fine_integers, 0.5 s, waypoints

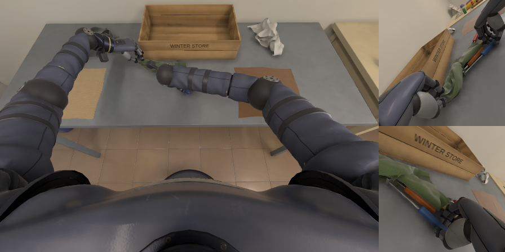R 563 25 17, 0 0 -100, 80 -60 0, 8, tips 18 40 122, 20 64 125, 4 62 125, -12 61 121, -27 60 109. L 698 248 59, 12 -22 -97, -47 85 -26, 0, tips 16 -49 120, 21 -58 126, 4 -51 123, -12 -51 122, -28 -53 110. Base. Head 0 66. Camera 110 0 597, 41 0 -91, 0 -100 0
56255,2522,1714,28108,14015,81,800,1757,3994,12178,1975,6375,12498,368,6212,12474,-1199,6102,12060,-2737,6032,10882,69789,24817,5886,-7658,29568,-3850,0,1600,-4921,12039,2121,-5826,12551,432,-5060,12260,-1234,-5068,12153,-2781,-5343,10963,0,0,0,11,11502

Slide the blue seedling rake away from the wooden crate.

54349,1355,1835,27006,16085,-1,0,2047,7281,10258,1977,3869,11495,437,5125,12024,-1159,5819,11931,-2735,5979,10883,69249,22804,5390,-7404,29656,-3856,0,1769,-6156,11408,1966,-4394,12039,443,-4945,12199,-1235,-5060,12154,-2775,-5340,10964,-8,0,-2,1,11498
